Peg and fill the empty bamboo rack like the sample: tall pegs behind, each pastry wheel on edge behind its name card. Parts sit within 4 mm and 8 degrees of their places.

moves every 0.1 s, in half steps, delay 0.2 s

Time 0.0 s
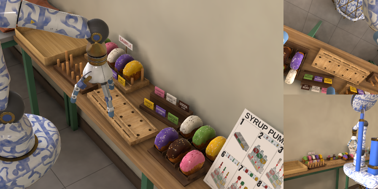C537 R471717527500600499447500585142t500418647i571541647m429541647e391639520

hold
B504499502
B513495509
B524491516
B531489520
B531489520
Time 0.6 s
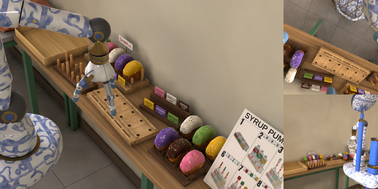C537 R475716530500600500445500583142t500418647i571541647m429541647e396639522

B525491517
B514495510
hold
hold
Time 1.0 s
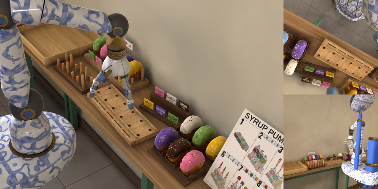C537 R486717537499600499441500581142t500418647i571541647m429541647e407639525

hold
hold
hold
hold
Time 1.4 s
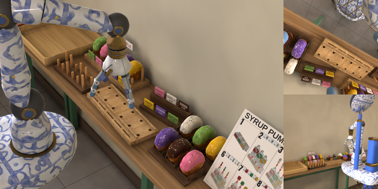C537 R486717537500600499441500581142t500418647i571541647m429541647e407639525

R497502506t500504500i497498500m503498500
R493504516500502500500t500509500i492495500m508495500
R488508527500508500500t500512500i490494500m510494500
R482512538500516500500t500510500i491495500m509495500
R478516551500522500500t500507500i491495500m509495500
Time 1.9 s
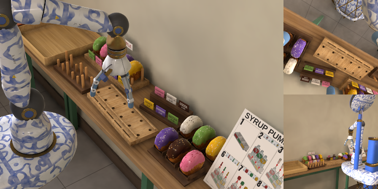C537 R485717539500600499442500581134t500425647i565537647m435537647e406639525

R474518558500524500500t500505500i491495500m509495500
R474518561501524501500t500505500i491495500m509495500
R473520563501524501500t500506500i491495500m509495500
R471520561501526501500t500507500i491495500m509495500
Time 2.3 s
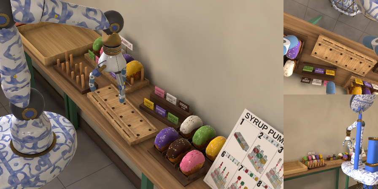C537 R480721550500600499455501590110t500435647i554531647m446531647e405639525

R471520561501528499500t500508500i491495500m509495500
R473520563501528499500t500508500i490494500m510494500
R474520561501530501500t500508500i490494500m510494500
R473522563501530501500t500508500i490494500m510494500
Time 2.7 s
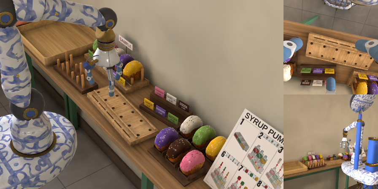C537 R474725563500600499474501596088t500444647i543525647m457525647e406639526

R473522563501530501500t500508500i489494500m511494500
R473520563503530500500t500510500i489494500m511494500
R473520563503532500500t500512499i489493499m511494499
R473522560501532501500t500512499i489493499m511493499
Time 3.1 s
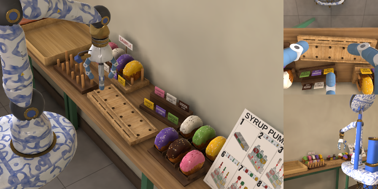C537 R468730577499600499495501600063t500454647i531518647m469518647e410639529

R473522560501532501500t500513500i495497500m505497500
R474522561500532500500t500512500i496498500m504497500
R473522563500532500500t500511500i497499500m503498500
R473524563503532500500t500502499i494497498m506497498
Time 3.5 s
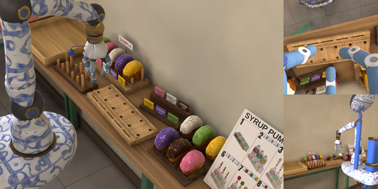C537 R463734590500600499519501598036t500469647i521512647m479512647e416639534

R473524560503532500500t500510496i483490492m517491492
R473524560501530501500t500504500i500500501m500500501
R474524561501530501500t500507498i494497497m506497497
R474524561501530499500t500497503i508505504m492504504
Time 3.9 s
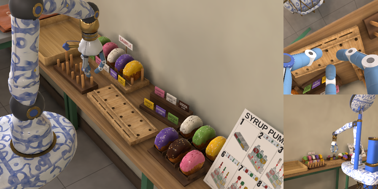C537 R457739603500600499541501591014t500479644i510506643m490506643e423640541

R473524560501530499500t500498502
R473526560501530501500
R474530558501528501500m497502501
R474530558500526500500
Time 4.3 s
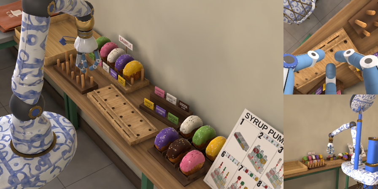C537 R451745616500600499560500580023t500479647i516510646m484509646e429643550

R474532558501526499500
R475534554503526500500
R479534547503524500500
R485532536501522501500
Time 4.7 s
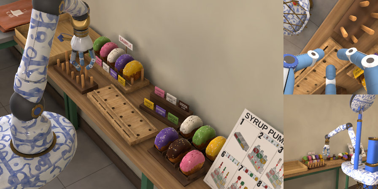C537 R446752628500600499574500567025t500479647i518510647m482510647e433648561

R489530523500520500500
R496524510501512499500
R497518503
R500510500
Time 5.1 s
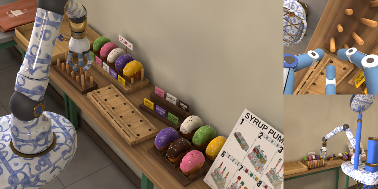C537 R443758635500600499584500555025t500479647i518510647m482510647e434652568

hold
hold
hold
R504502499
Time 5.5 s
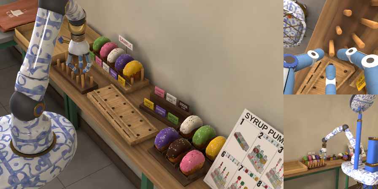C537 R443760635500600500584500554025t500479647i518510647m482510647e434652568

R507506498
R510506498
R510506498
R507510498
R503518500
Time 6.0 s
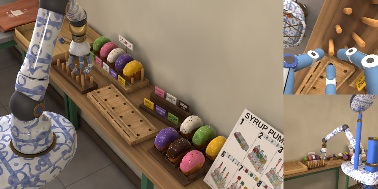C537 R445761635500600500584500554025t500479647i518510647m482510647e435653568

R500530500
R500538500
R500534500
R499522499
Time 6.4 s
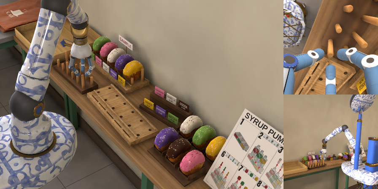C537 R445766635500600500584500555025t500479647i518510647m482510647e436655571

R499510499
hold
hold
hold
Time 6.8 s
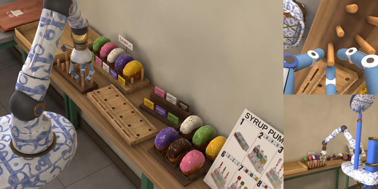C537 R445771635500600500584500554025t500479647i518510647m482510647e437656573

Rt500506500i495497500m505497500
hold
Rt500506500i495497500m505497500
Rt500506500i495497500m505497500
Rt500504498i496497498m504498498
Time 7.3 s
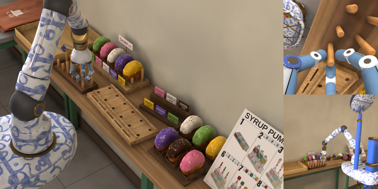C537 R445771635500600500584500555015t500485647i513508647m486508647e437656573

Rt500507497i492495496m508495496
R500492500t500502499i497498499m503498499
R500478500t500505498i494497497m506497497
R503464497t500507497i491495496m508495496
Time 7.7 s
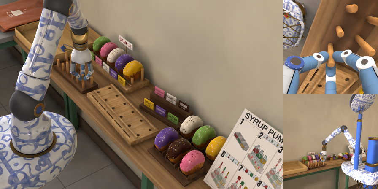C537 R445770635500600500584500555008t500488646i511506646m489506646e437656572

R506454494
R522452480m508495496
R546456458
R566466438
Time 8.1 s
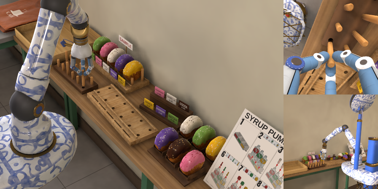C537 R447761633501600500584499555007t500489646i510506647m489506646e435652567

R575480431i492496496m508496496
R578492428e518488453
R580498427t500506498i493496496m507496496
R581498425
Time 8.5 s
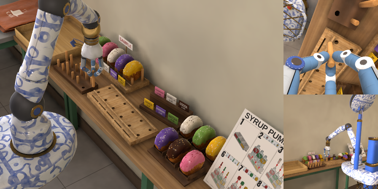C537 R462757619500600501584500554007t500489646i510506647m489506646e437648556

R580498427t500505498
R578500428m506496497
R580502427t500504498i495497497m505497498
R578500428t500503498
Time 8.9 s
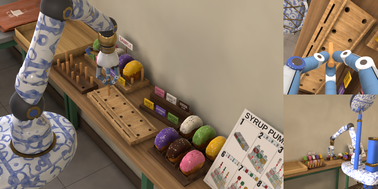C537 R478756604500600501584500554007t500489647i510506647m489506646e440646549

R578500428i496498498m504498498
R580500427
R580500427t500504498i495497497m505497497
R580498427t500505498i493496497m507496497
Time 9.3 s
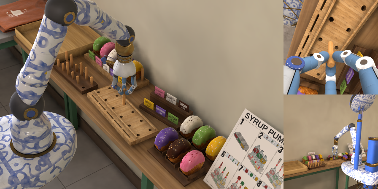C537 R495757588500600501584500555008t500488646i510506647m489506647e445647544

R578500428t500506497i492496496m508496496
R574504430m508495496
R567512437
R550520454m507496496
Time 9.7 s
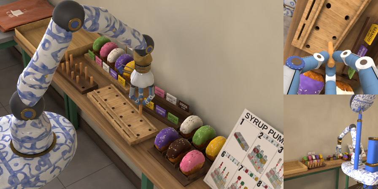C537 R511757573499600501584500555007t500489646i510506647m489506647e452650539

R527526476
R508522491
R501512499
hold
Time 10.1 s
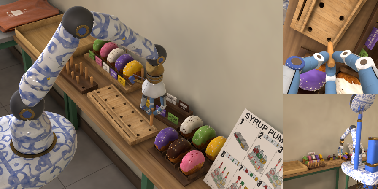C537 R518762566499600500584500555007t500489646i510506647m489506646e457653538

hold
hold
R499500499
R494502497501502499500
R491504494503502497500
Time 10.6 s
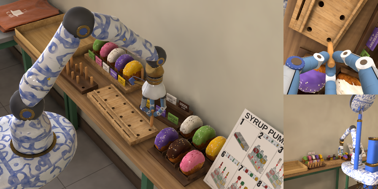C537 R518762566500600500584500555007t500489646i510506647m489506646e457653538

R493506496
R496510499501500499500
R500512500
R500512500
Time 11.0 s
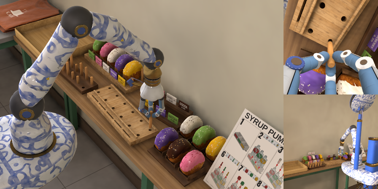C537 R517764566501600502584498554007t500489646i510506647m489506646e456652538

R500512500
R500512500
R500510500
R500510500
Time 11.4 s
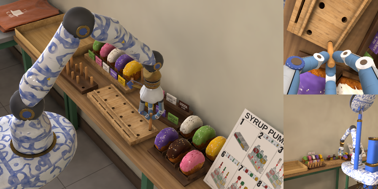C537 R517766566501600502584498554007t500489646i510506647m489506646e458653538

R500512500
R500512500
R499512499
R499510499
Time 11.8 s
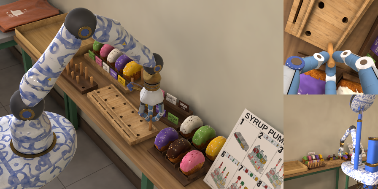C537 R517769566501600502584498554007t500489646i510506647m489506646e459654538

R500508500
hold
hold
Rt500505498
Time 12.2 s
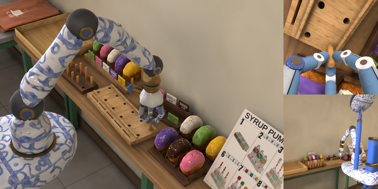C537 R517770566501600502584498554008t500489646i510506647m489506646e460654539

Rt500502499i496498498m504498498
Rt500499500i501500500m499500500
Ri501501500
Rt500499500i501501500m499501500
Rt500498500i502501500m498501500
Rt500496500i503502500m497502500
Rt500493500i506503500m495503500
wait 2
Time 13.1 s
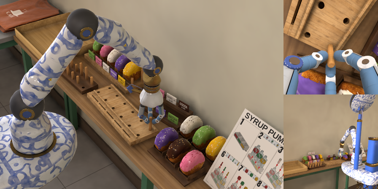C537 R517770566501600502584498554015t500484647i513508647m486508647e460654539

hold
R500490500
R500474500
R497446503
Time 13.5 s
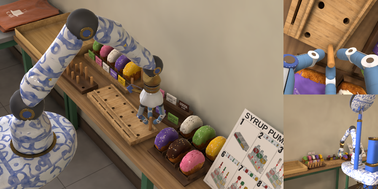C537 R517770566501600502584498554024t500480647i518510647m483510647e459654538

R493420507
R479420524
R461438549
R444464569
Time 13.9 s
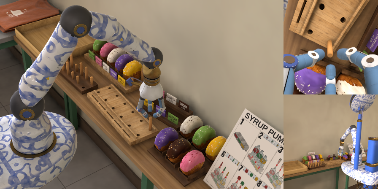C537 R516758567502600502584497554024t500480647i518510647m483510647e451649537

R435484579
R432496582499500501500
R429500584
R431500586
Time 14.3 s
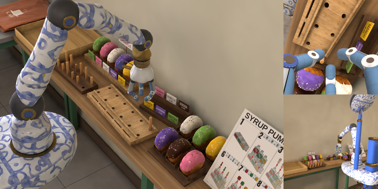C537 R504751581502600501584498554024t500480647i518510647m483510647e444646542

R431500583
R431500583500500503500e496504524
R431500583
R431500583
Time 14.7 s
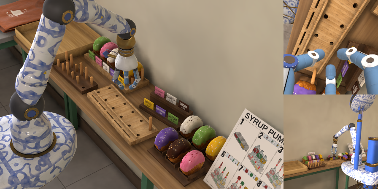C537 R489751599502600500584498554024t500480647i518510647m483510647e441647548

R431500583
R431500583
R431500583
R431500583501498501500
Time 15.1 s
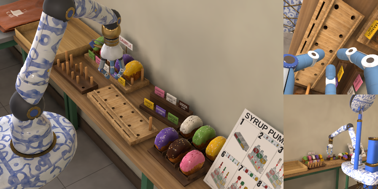C537 R475751617501600500584499554024t500480647i518510647m483510647e440649555

R431500583
R433508583500500503500
R433516583
R440532573
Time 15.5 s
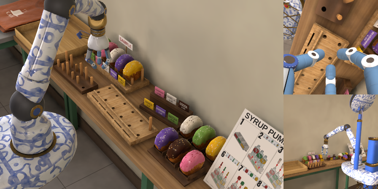C537 R460751635501600500584500554024t500480647i518510647m483510647e439653566

R449546559
R465548539
R485540519
R497526506
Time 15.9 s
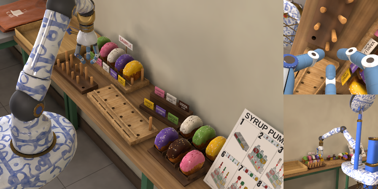C537 R448759649500600499584500554024t500480647i518510647m483510647e438660578

hold
hold
hold
hold
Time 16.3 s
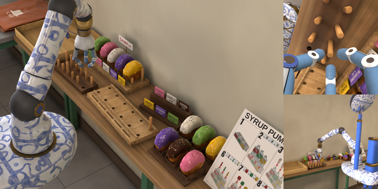C537 R447764651500600500584500554024t500480647i518510647m483510647e438662580

hold
R501514499
R501526499
R501532499
R500530497
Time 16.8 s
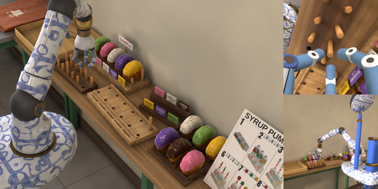C537 R447765650500600500584500554024t500480647i518510647m483510647e439663580

R499520499
hold
hold
hold
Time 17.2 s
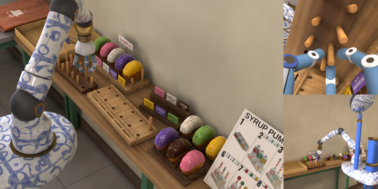C537 R447771650500600500584500554024t500480647i518510647m483510647e439664582

Rt500505500i495497500m505498500
hold
Rt500505500i495497500m505497500
Rt500505500i495497500m505497500
Rt500502499i497498498m503498498
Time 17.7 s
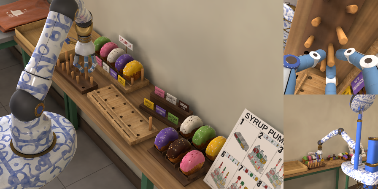C537 R447770650500600500584500554016t500484647i514508647m486508647e439664582

Rt500505498i492496496m507496496
Rt500501500i497499499m502499499
Rt500504499i494497498m505497498
Rt500506497i492495496m508495496
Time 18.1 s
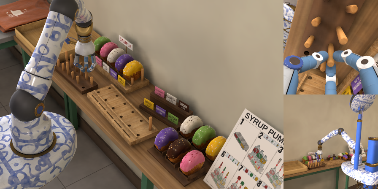C537 R447770650500600500584500554009t500487646i511506646m490506646e439664582

hold
R500490500t500506497
R500476500
R501458499
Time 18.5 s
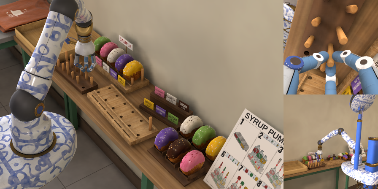C537 R447770650500600500584500554008t500488646i510505646m490506646e439664582

R504446496
R518440479
R538436456
R558448434
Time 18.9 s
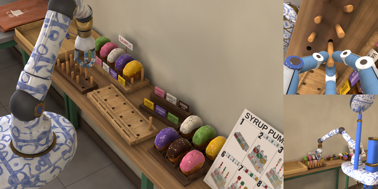C537 R448761650500600501584500554008t500488646i510505646m490506646e438659577

R570472420e517468439
R575492414
R577498413
R574500413
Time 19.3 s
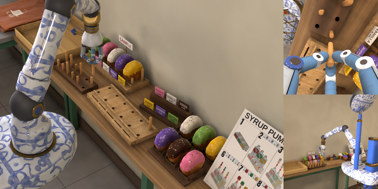C537 R460752635500600501584500554008t500488646i510505646m490506646e441652564

R574500413499500499500
R575500414
R575500414
R575502414
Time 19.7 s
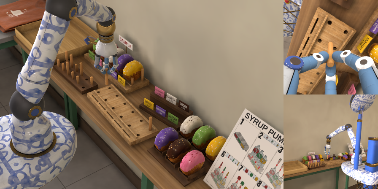C537 R476752616500600501584500554008t500488646i510505646m490506646e442648553

R577504413
R575510414
R575516414
R570524420
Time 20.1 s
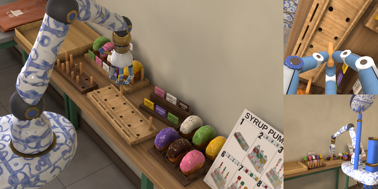C537 R492753598500600501584500554007t500488646i510505646m490506646e445648546

R564532426499500499500
R549536444
R528534468
R510526487
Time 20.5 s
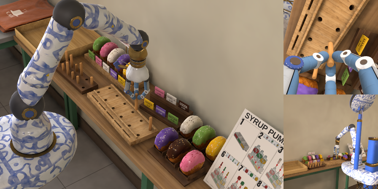C537 R506759582499600500584500554007t500488646i510505646m490506646e452650543

hold
hold
R500500500
hold
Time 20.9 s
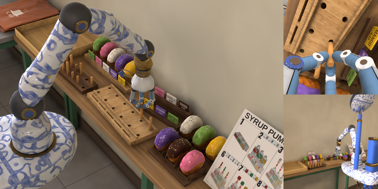C537 R508763579500600500584500554007t500488646i510505646m490506646e454651543

R500502500
R501504501
R501508501501500501500
R501510501
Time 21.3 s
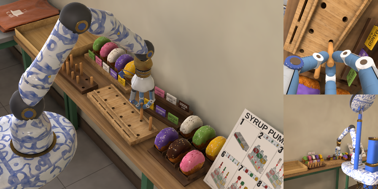C537 R508764579500600500584500554007t500488646i510505646m490506646e455652543

R500510500
R500510500
R500510500
R500510500
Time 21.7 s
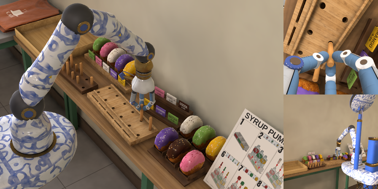C537 R508766579499600501584500554007t500488646i510505646m490506646e456653543

R500510500
R500512500
R500512500
R500510500
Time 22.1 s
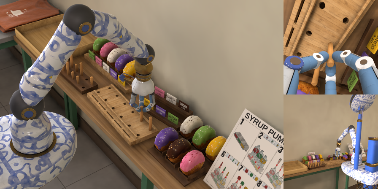C537 R508768579499600500584500554007t500488646i510505646m490506646e457653544

R500506500
hold
hold
hold
